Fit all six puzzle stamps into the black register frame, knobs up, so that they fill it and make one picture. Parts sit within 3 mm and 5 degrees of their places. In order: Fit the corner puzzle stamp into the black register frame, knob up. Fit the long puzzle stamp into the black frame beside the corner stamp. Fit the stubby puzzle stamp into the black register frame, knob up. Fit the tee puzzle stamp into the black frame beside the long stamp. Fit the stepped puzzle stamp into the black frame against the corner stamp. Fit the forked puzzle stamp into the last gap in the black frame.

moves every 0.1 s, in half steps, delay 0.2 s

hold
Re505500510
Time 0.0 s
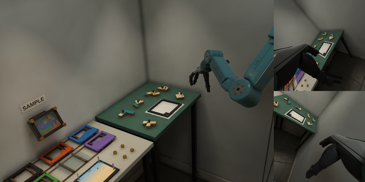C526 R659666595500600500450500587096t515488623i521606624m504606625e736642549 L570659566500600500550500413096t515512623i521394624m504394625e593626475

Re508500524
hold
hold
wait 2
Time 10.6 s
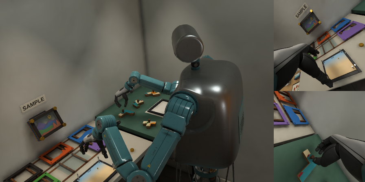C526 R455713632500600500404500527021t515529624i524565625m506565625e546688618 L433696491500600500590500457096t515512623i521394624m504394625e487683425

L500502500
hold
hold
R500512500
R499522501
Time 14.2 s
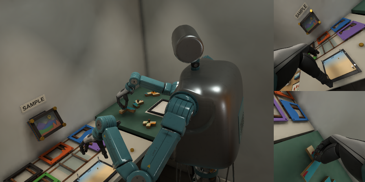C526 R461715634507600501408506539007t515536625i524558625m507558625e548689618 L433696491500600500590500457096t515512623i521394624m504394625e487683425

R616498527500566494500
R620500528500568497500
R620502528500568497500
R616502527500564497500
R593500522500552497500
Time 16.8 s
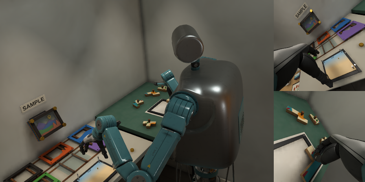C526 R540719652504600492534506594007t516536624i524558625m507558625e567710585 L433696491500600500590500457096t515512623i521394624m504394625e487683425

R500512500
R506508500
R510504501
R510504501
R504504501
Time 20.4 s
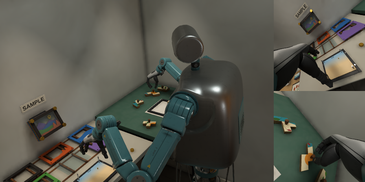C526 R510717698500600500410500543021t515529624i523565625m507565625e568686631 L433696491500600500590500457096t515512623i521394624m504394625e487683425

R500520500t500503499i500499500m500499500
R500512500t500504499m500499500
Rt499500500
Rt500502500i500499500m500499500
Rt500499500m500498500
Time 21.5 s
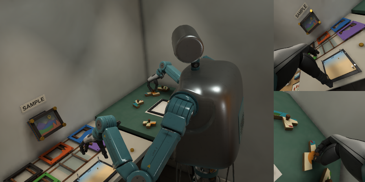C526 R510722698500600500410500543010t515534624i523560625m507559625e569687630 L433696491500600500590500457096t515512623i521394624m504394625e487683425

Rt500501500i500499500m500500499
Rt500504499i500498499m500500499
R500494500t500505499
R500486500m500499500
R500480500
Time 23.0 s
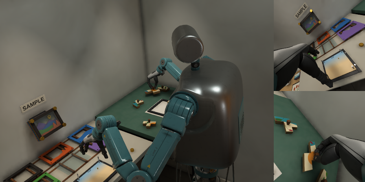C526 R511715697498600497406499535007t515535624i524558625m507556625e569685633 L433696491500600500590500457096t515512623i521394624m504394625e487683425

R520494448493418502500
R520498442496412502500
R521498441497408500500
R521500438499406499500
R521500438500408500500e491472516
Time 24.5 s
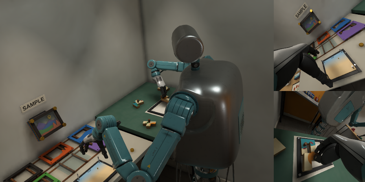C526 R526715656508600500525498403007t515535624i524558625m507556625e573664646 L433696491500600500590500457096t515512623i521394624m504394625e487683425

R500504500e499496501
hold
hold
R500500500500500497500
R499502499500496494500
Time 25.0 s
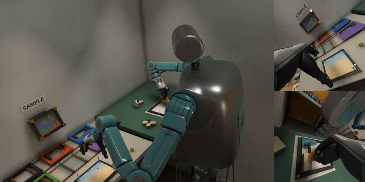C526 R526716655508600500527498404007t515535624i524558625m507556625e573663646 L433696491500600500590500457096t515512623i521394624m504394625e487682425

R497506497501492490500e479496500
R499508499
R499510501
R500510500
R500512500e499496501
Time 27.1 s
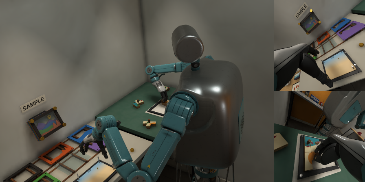C526 R526722655513599501530497405008t515535624i524559625m507557625e569661646 L433696491500600500590500457096t515512623i521394624m504394625e487683425

R500476500t500494500i500505500m500506500
R501454501500498500500i500505500m500508500e512468511
R512452508500494503500t500497500
R525462517500490503500m500502500
R547480532499480504500e532472510
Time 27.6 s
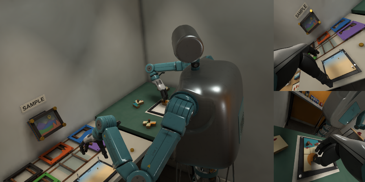C526 R527716656513599501531497405020t515529624i524564625m507565625e572657648 L433696491500600500590500457096t515512623i521394624m504394625e487683425

R569492546499470507500
R585500558496464510500
R592502562495462509500
R590506562496462507500
R579514555496466507500
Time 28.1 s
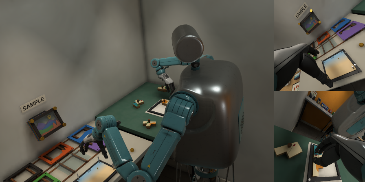C526 R543713667505600502553499415022t515529624i524565625m507565625e583651650 L433696491500600500590500457096t515512623i521394624m504394625e487682425

R557516541497474506500
R537516525499484504500
R516510512
R504502504500498500500
hold
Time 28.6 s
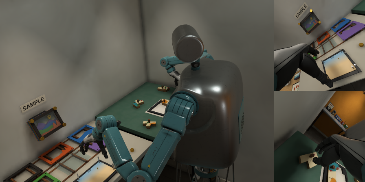C526 R559716678500600499571500430022t515529624i524565625m507565625e589649650 L433696491500600500590500457096t515512623i521394624m504394625e487682425

hold
R500510497
R500520497501500499500
R500526500
R500526500t500503500i499497500m500497500
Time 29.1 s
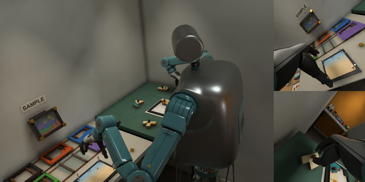C526 R559718678500600500571500430022t515529624i524565625m507565625e589650650 L433696491500600500590500457096t515512623i521394624m504394625e487682425

R499520499i499498500m500498500
R500512500t500502500i500498500m500498500
Rt500503499i500498499m500498499
hold
Rt500501500i500499500m500499500
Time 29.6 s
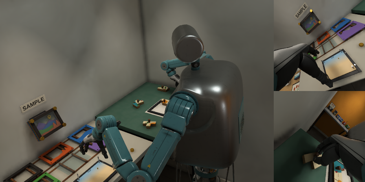C526 R559722678501600500571500430015t515532624i524562625m507562625e587652650 L433696491500600500590500457096t515512623i521394624m504394625e487682425

hold
Rt500502501i500497501m500496501
Ri500496500
Rt500504500i500495500m500495500
Rt500505500i500494500m500494500
Rt499500500i500496500m500494500
Rt500503499i499499499m500498499
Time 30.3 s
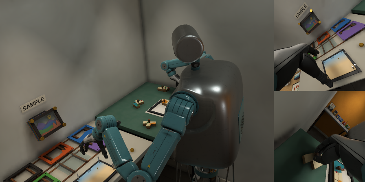C526 R559722678501600500571500430007t515535625i524557626m507557626e587652650 L433696491500600500590500457096t515512623i521394624m504394625e487682425

hold
R500494500
R500486500m499500499
R500480500
R500480500
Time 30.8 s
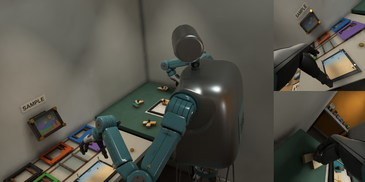C526 R559721678501600500572499430007t515535624i523558625m507557626e588651650 L433696491500600500590500457096t515512623i521394624m504394625e487682425

R500486500
hold
hold
hold
R499480499499502501500
R494460497496508504500
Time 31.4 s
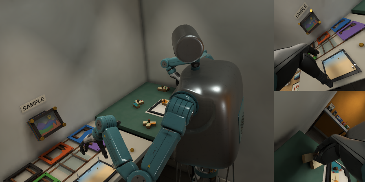C526 R559718678501600500571500430007t515535624i523558625m506557625e589650650 L433696491500600500590500457096t515512623i521394624m504394625e487682425

R484452488495526506500
R472458475492544506500
R457472458493566507500
R443484446495582506500
R437494438497590503500
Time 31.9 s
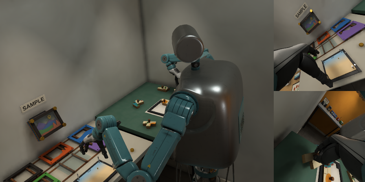C526 R554709674496600496553499415007t515535624i523558625m506557625e592647650 L433696491500600500590500457096t515512623i521394624m504394625e487682425

R434498435499592501500
R433500434499592501500
R433500434499594501500
R433500434499594501500
R434502435500590503500
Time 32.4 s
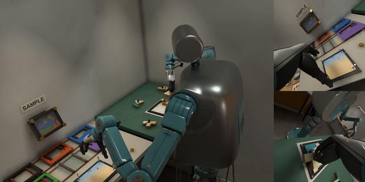C526 R537707658493600501474499403007t515535624i523558625m506557625e604641648 L433696491500600500590500457096t515512623i521394624m504394625e487682425

R442502442500580503500
R448500450500570503500
R452502454500564503500
R455506457500558503500
R458510460499554501500
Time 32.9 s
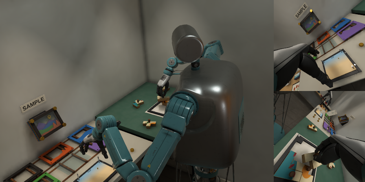C526 R522708643495600507416500446007t515535624i523558625m506557625e610636646 L433696491500600500590500457096t515512623i521394624m504394625e487682425

R461514462499550501500
R469528472499542501500
R478542480500530503500
R490542491500516503500e480520504
R497532497
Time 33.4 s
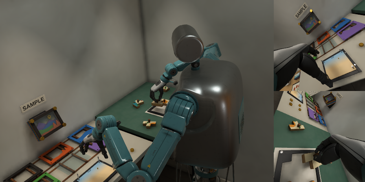C526 R513713634498600508401499487007t515535624i523558625m506557625e604644648 L433696491500600500590500457096t515512623i521394624m504394625e487682425

R499516501
hold
hold
hold
R501500501504500498500
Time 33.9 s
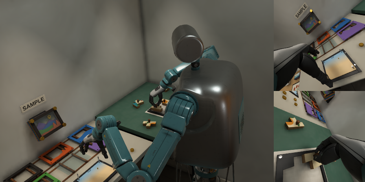C526 R512719633497600508400498491007t515535624i523558625m506557625e603645648 L433696491500600500590500457096t515512623i521394624m504394625e487682425

R501502501510500501500
R501506499510500504500
R501508499
R500510500
R494510500
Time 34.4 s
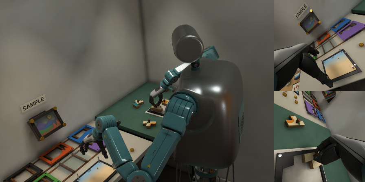C526 R512719633496599513400497491007t515535624i523558625m506557625e603646648 L433696491500600500590500457096t515512623i521394624m504394625e487683425

R493508499
R491506498
R493504499
R497504500
hold
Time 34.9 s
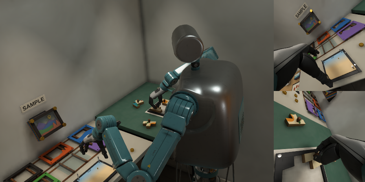C526 R510722633496599513400497491007t515535624i523558625m506557625e601648648 L433696491500600500590500457096t515512623i521394624m504394625e487683425

hold
hold
R500502500t500502500
Rt500501500i500499500
Rt500499500i500501500m500501500
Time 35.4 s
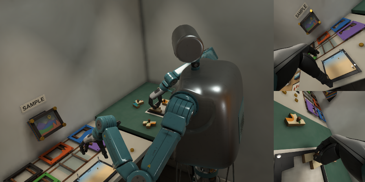C526 R510722633496599513400497491007t515535624i523558625m506557625e601648648 L433696491500600500590500457096t515512623i521394624m504394625e487682425

Rt500498500i500502500m500502500
Rt500497500i500503500m500503500
R500498500t500497500i500504500m500504500
R500476500t500495500i500506500m500506500
R499454499
R495452488499498499500m500504500
R490464472497496497500
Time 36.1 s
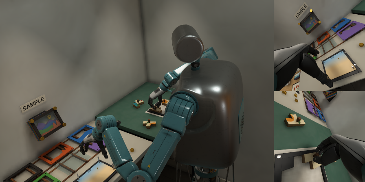C526 R510719633496599513400497491018t515530625i523563625m506563625e602646648 L433696491500600500590500457096t515512623i521394624m504394625e487683425

R480480444494494497500
R472492421491490498500
R467498405490488496500
R465500398490486496500
R465506401490486496500e428548497
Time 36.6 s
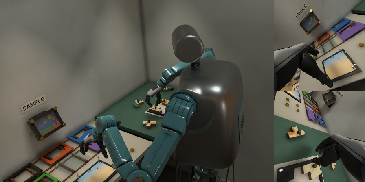C526 R506712619497600508401499485022t515528625i523565625m506565625e594651649 L433696491500600500590500457096t515512623i521394624m504394625e487683425

R468514410491488498500e432544492
R477518433493492499500
R487516458496494499500
R495510482
hold
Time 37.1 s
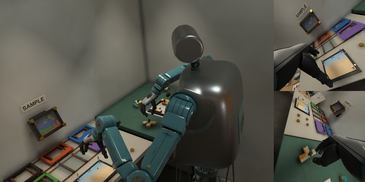C526 R498715597500600501403500476022t515528625i523565625m506565625e579662647 L433696491500600500590500457096t515512623i521394624m504394625e487683425

R500500500
hold
R500502500
R499510501
R499518501499500499500
R500526500
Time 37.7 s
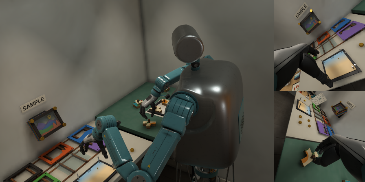C526 R498717595500600500403500475022t515528625i523565625m506565625e578663647 L433696491500600500590500457096t515512623i521394624m504394625e487683425

R501528499t501503500i500497500m501498500
R500520500t501505499i500499500m500499500
R500510500i500499500m500499500
R500506500t500501500
Rt500501500i500498500m500499500
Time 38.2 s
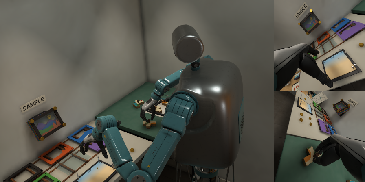C526 R498722595500600500403500475017t515532624i523564625m506564625e579665646 L433696491500600500590500457096t515512623i521394624m504394625e487683425

R500500500t500501500
Rt500501500m500498500
Rt500504500i500495500m500495500
hold
Ri500495500m500495500
Ri500496500m500495500
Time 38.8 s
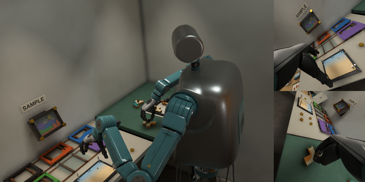C526 R498722595500600500403500475010t516535624i524559626m506560625e579665646 L433696491500600500590500457096t515512623i521394624m504394625e487683425

Rt500499500i500500499m500495500
Rt500501500i500498500m500500499
Rt500504499i500498499m500500499
hold
R500494500
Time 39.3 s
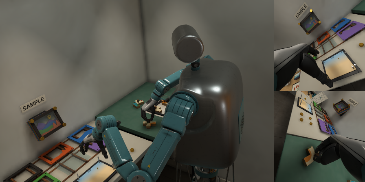C526 R498722595500600500403500475008t515534625i524557626m506557625e579665646 L433696491500600500590500457096t515512623i521394624m504394625e487683425

R500486500i499498499
R500480500
R500478500
hold
R500494500
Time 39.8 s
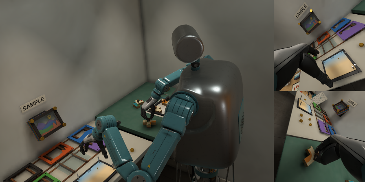C526 R498719595500600500403500475007t515535624i524557625m506557625e579664646 L433696491500600500590500457096t515512623i521394624m504394625e487683425

hold
hold
R502480504500498500500
R505460510500494500500
R513452533499482499500
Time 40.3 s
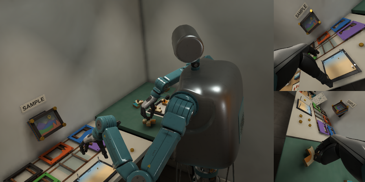C526 R498717596501600500403500474007t515535624i524557625m506557625e579663647 L433696491500600500590500457096t515512623i521394624m504394625e487683425

R521458560499468499500
R527470584499456499500
R530484595499450499500
R534494603499446501500
R535498607499442501500
